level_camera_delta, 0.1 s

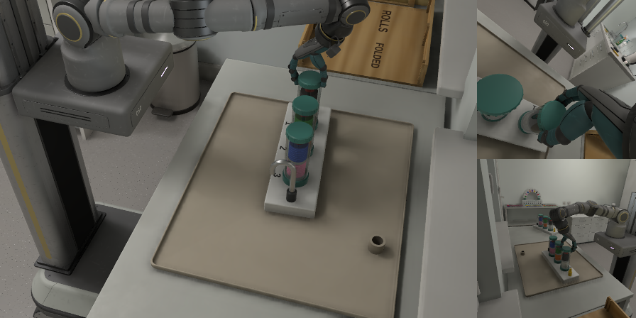R 162 797 1063, 18 98 -10, -84 21 51, 50, tips 13 8 105, 20 70 105, 5 71 105. Base. Camera 969, 0 70 71, 100 0 0

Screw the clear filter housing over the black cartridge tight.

R500500499500536500484t501516498i499490499m500490498 B500500500
